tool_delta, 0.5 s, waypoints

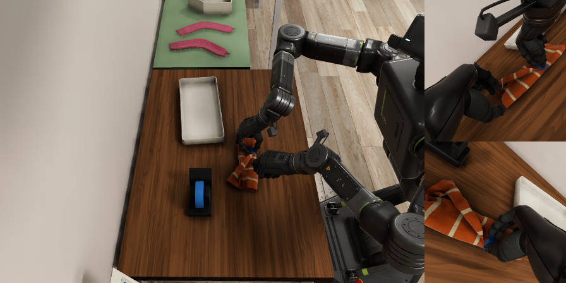R 119 1049 929, 14 99 -2, -98 14 16, 12, tips 15 33 124, 23 60 125, 6 60 125, -10 40 66, -22 39 60. L 155 984 775, -18 97 19, 90 24 -37, 26, tips 15 -26 125, 24 -68 125, 6 -67 125, -10 -41 66, -21 -39 59. Base. Camera 1078, -1 74 68, 100 1 0

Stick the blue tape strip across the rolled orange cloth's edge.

R500508502487500501503t500501500i501506501m500501500r500500500l500500500 L500500500500500500499t500500500i500500500m500500500r500500500l500500500 B500500500
